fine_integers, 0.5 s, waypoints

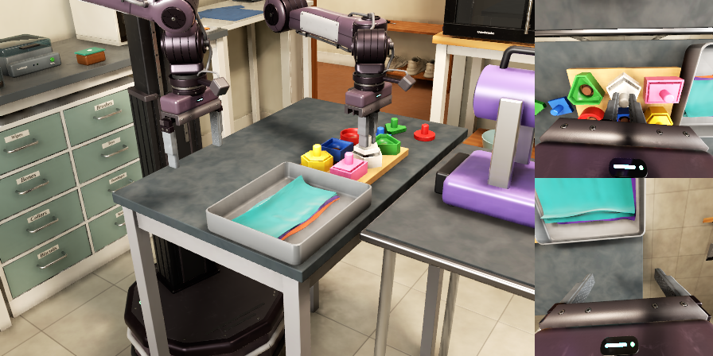R 417 -197 135, 0 0 -100, 26 -97 0, 110. L 515 178 77, 0 0 -100, 15 -99 0, 17. Base. Camera 1307 -673 570, -72 52 -45, 60 80 -5
41724,-19686,13534,-31146,-4053,31,10955,51496,17833,7709,-31312,-2366,10,1697,0,0,0

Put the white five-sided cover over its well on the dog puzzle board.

41726,-19664,13537,-31141,-4054,29,10955,51602,17881,7251,-31309,-2366,10,1431,-3,4,3
